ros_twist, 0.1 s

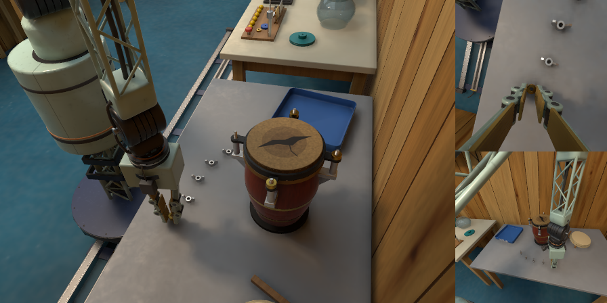R 410 -397 716, 0 0 -100, 100 -2 0, 19. Base. Camera 678 -870 1470, -13 68 -72, 99 13 -7

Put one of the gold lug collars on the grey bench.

twist: {linear: {x: 0.001, y: 0.000, z: -0.031}, angular: {x: 0.00, y: 0.00, z: 0.00}}
gripper: {position: 0.010}
cmd_vel: {linear: {x: 0.000, y: 0.000}, angular: {z: 0.00}}
